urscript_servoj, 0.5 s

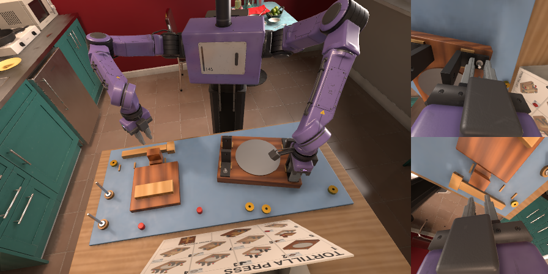R joints 119 57 63 105 73 101 134, 496 -265 140, 0 0 -100, 85 -53 0, 24. L joints 133 25 17 90 -22 -62 128, 553 287 67, 0 1 -100, 100 4 0, 24. Torso joints 763. Base. Camera 946 97 709, -63 -17 -76, -16 98 -9
servoj([2.0835, 0.9912, 1.0951, 1.8296, 1.2808, 1.7662, 2.3413]) # right
rq_move(190) # right
servoj([2.3258, 0.4367, 0.2963, 1.5652, -0.3856, -1.0749, 2.2394]) # left
rq_move(190) # left
set_torso([0.763])
set_base([0.000, 0.000, 0.0000])

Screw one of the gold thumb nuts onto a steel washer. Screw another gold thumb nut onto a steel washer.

servoj([2.0799, 0.9895, 1.0947, 1.8280, 1.2808, 1.7626, 2.3429]) # right
servoj([2.4837, 0.4503, 0.3181, 1.5485, -0.2697, -1.2934, 2.2822]) # left
set_torso([0.765])
set_base([0.000, 0.000, -0.0001])
